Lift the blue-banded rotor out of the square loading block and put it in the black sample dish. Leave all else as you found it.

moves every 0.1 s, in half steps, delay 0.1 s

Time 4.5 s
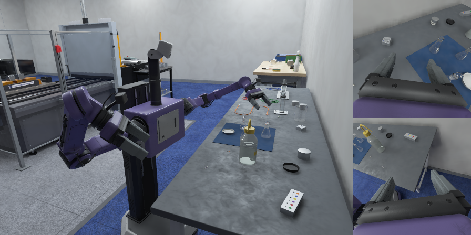C519 R477576403575565508507504400094e402601445 L633605590542555428411508455079e546613671

L642528458494454503497
L639530458494454503500
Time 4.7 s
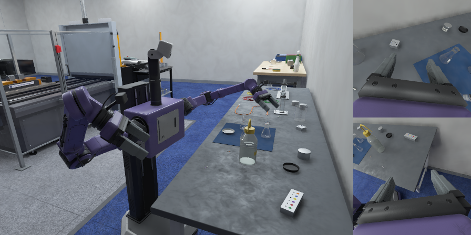C519 R477576403575565508507504400094e402601445 L648608586551555434419505441076e554605666

L633532461494456503497
L621530465494460503500
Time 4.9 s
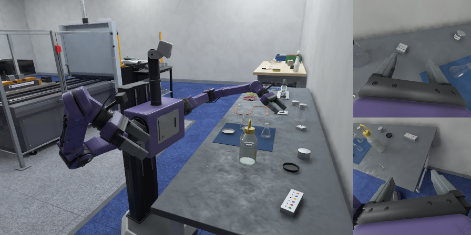C519 R477576403575565508507504400094e402601445 L659610582558555440427503432073e559599661

L605528470496466502497
L583522476497472500500
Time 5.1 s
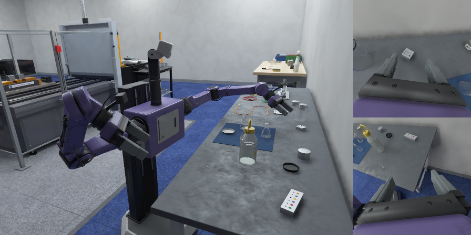C519 R477576403575565508507504400094e402601445 L666612580562555444433501426070e561597657

L562518484497478500500
L536510490
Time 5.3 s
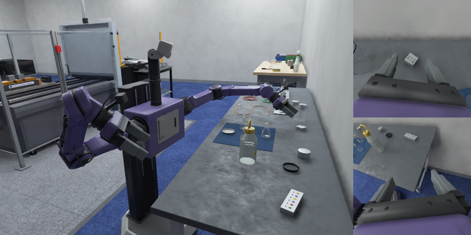C519 R477576403575565508507504400094e402601445 L674614578567555449439500421070e566593650

L520504497
hold
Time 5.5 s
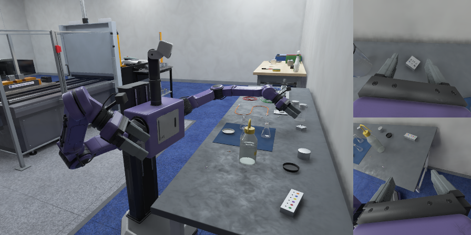C519 R477576403575565508507504400094e402601445 L676615577568554451441500419070e567593649

hold
hold
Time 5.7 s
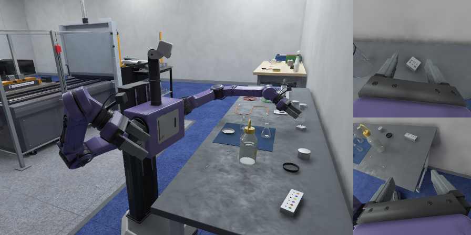C519 R477576403575565508507504400094e402601445 L676615577568554451442500419070e568592648

L510512493500500500482
L518526487500498500464
L528540479
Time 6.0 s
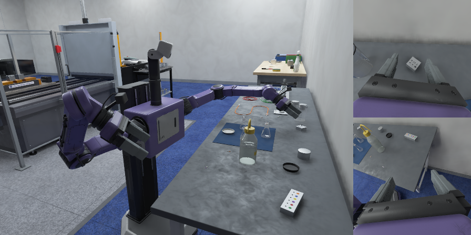C519 R477576403575565508507504400094e402601445 L677615577568554451442500419056e568592647

L531548479500498500475
L528544482
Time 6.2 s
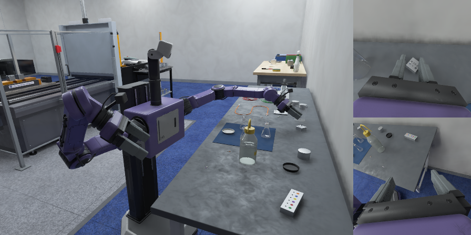C519 R477576403575565508507504400094e402601445 L679618576568554451442500418034e569593645

L519540488
L513530493
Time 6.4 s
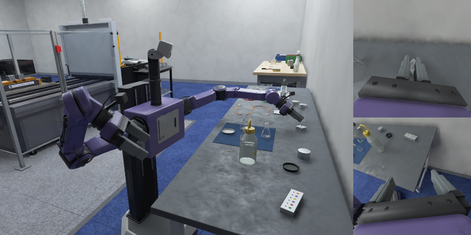C519 R477576403575565508507504400094e402601445 L682623573569554451442500418016e571594641

L507522496
hold
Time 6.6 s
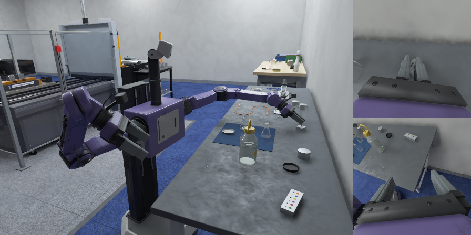C519 R477576403575565508507504400094e402601445 L683625573569554451442500418016e572594641

hold
hold
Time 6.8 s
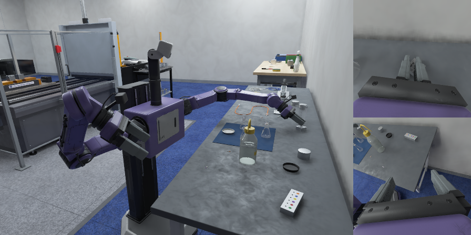C519 R477576403575565508507504400094e402601445 L683626573569554451442500418016e572594640

L500500500500500500490
hold
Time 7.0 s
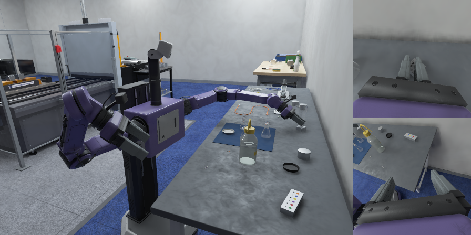C519 R477576403575565508507504400094e402601445 L683626573569554451442500418016e572594640

hold
hold
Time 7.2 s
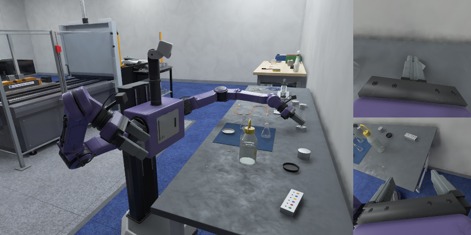C519 R477576403575565508507504400094e402601445 L683626573569554451442500418004e572594640

hold
L500498500
L500496500
L500492500
L500490500
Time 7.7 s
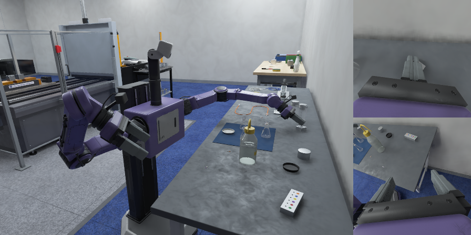C519 R477576403575565508507504400094e402601445 L683626573569554451442500418004e572594640

L500488500
L500488500
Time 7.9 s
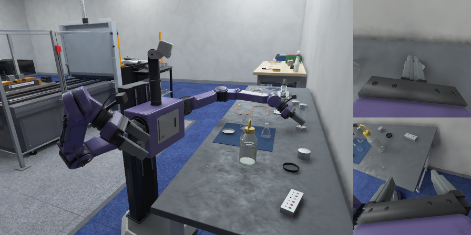C519 R477576403575565508507504400094e402601445 L683625573569554451442500418004e572594640

L499486501
L499486501
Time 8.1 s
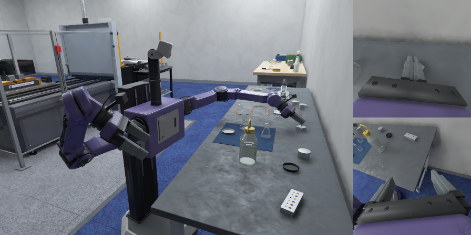C519 R477576403575565508507504400094e402601445 L683625573569554451442500418004e572594640

hold
hold
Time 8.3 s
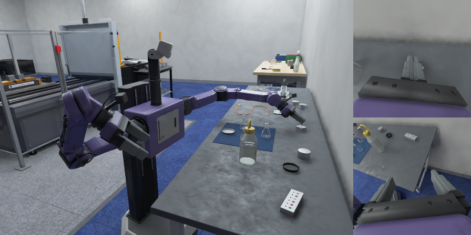C519 R477576403575565508507504400094e402601445 L683623573569554451442500418004e572594640

hold
hold
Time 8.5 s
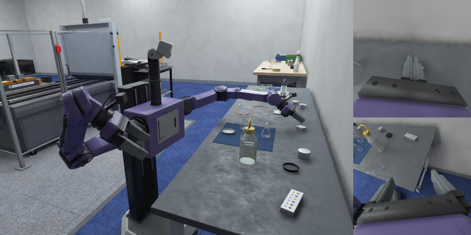C519 R477576403575565508507504400094e402601445 L683623573569554451442500418004e572593640

L492494479500504500500
L482488458500508500500
L468480429500512500500
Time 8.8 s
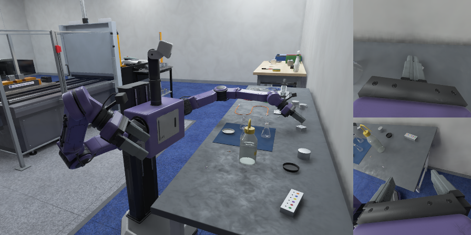C519 R477576403575565508507504400094e402601445 L683623572569554451442500418004e572593640

L458476411500514500500
L450474393500518500500
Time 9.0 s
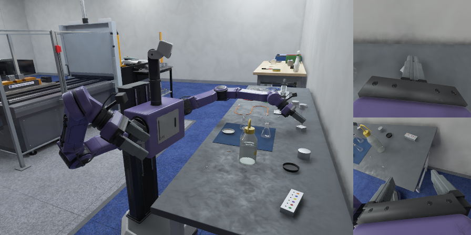C519 R477576403575565508507504400094e402601445 L680621566567554449439500421004e573592638

L444474384500518500500
L440478377500520500500
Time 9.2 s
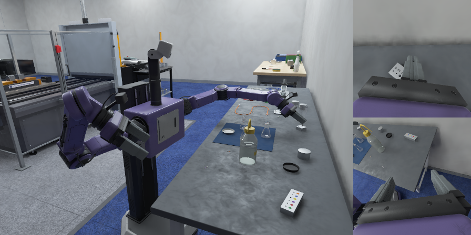C519 R477576403575565508507504400094e402601445 L677619559565554446436500423004e573591637

L438480376500520500500
L435484376500522500500
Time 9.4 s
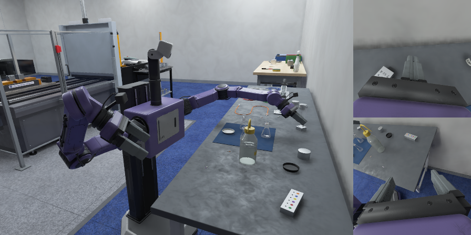C519 R477576403575565508507504400094e402601445 L672617549562554443432500426004e574589634

L433486376500522500500
L431490378500522500500
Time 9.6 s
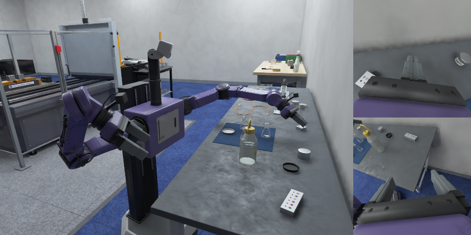C519 R477576403575565508507504400094e402601445 L667616539558554439428500431004e574588630

L430494376500522500500
L430498379500522500500
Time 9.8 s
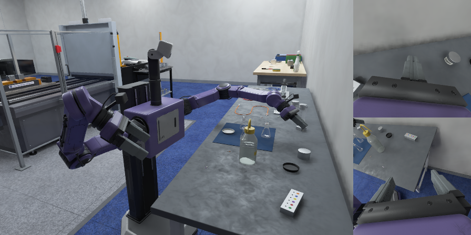C519 R477576403575565508507504400094e402601445 L660615526553554435423500436004e576586624

L429502380500520500500
L427504382499520499500
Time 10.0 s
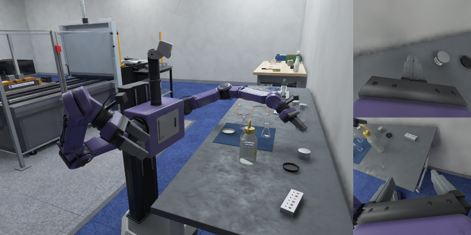C519 R477576403575565508507504400094e402601445 L655615516549554432419500441004e576586619

L424508382499520499500
L424514382499520499500
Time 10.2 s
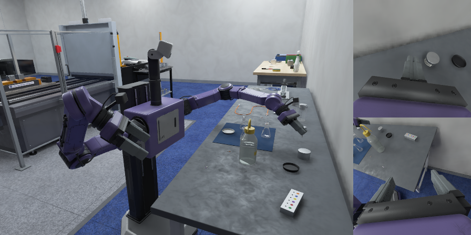C519 R477576403575565508507504400094e402601445 L650615509547554430417500445004e576585616

L424516385499520501500
L423522386499520501500
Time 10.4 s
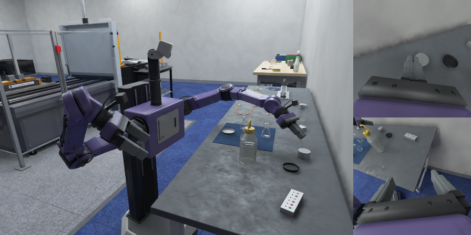C519 R477576403575565508507504400094e402601445 L644616499543554427414501450004e577585611

L423524389500520500500
L422526393500520500500
